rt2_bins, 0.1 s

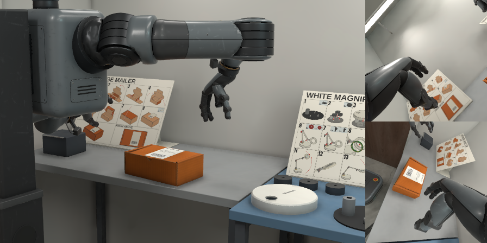R 529 -183 213, -2 -21 -98, 25 95 -21, 73, tips 17 2 123, 28 91 125, 6 92 125, -13 40 67. L 428 218 194, 86 17 -48, -50 14 -86, 72, tips 16 -2 124, 28 -91 125, 6 -92 125, -13 -41 66. Base. Camera -765 -1060 494, 77 60 -19, 62 -79 1

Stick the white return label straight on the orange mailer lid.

0 128 128 128 128 128 128 62 128 128 128 128 128 128 128 128 128 128 128 128 127 129 128 128 128 128 63 128 128 128 128 128 128 128 128 128 128 128 128 128 128 128
